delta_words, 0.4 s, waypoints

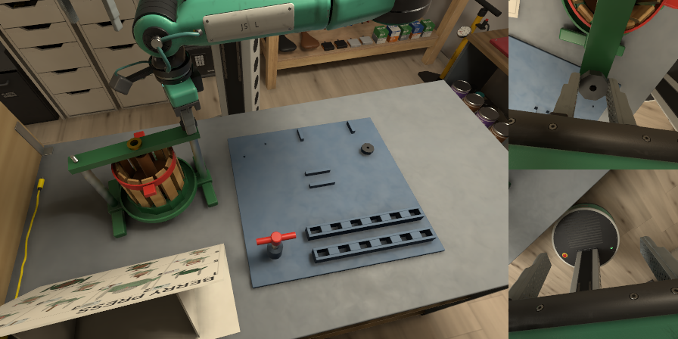R -377 354 666, 0 100 0, -95 0 30, 110. L -148 444 428, -1 100 0, -44 0 90, 32. Base. Camera 684, -1 83 56, 100 2 0

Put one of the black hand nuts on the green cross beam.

R right 0 tipaway 0 L right 0 tipaway 0 open 14 B500500500
